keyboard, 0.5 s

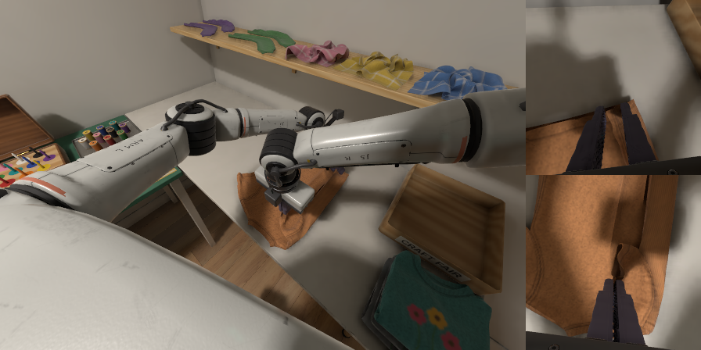R 63 445 257, 13 98 16, 73 2 -68, 3. L 274 474 438, 57 82 6, 56 -33 -76, 22. Base. Head 24 49. Camera 1280, 0 76 65, 100 0 0

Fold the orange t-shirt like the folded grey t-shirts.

R> x3 L> a27 r11 w20 i2 q6 j3 z4
